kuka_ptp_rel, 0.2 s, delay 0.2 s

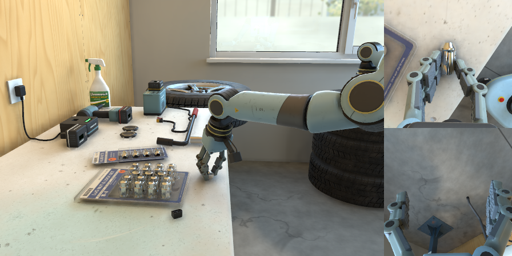R joints 9 0 107 0 -114 0, 402 -241 844, 0 0 -100, 0 100 0, 104. L joints 18 23 68 30 -69 -27, 533 411 756, 33 -9 -94, -29 -96 -1, 20. Torso joints 506. Camera -74 992 1135, 73 -62 -28, -65 -76 0

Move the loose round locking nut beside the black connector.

R: PTP_REL {A1 -0.04, A2 0.00, A3 0.07, A4 0.01, A5 -0.01, A6 0.00}
L: PTP_REL {A1 -0.41, A2 0.33, A3 1.34, A4 0.15, A5 -0.80, A6 0.55}
L: GRIP(2.0)
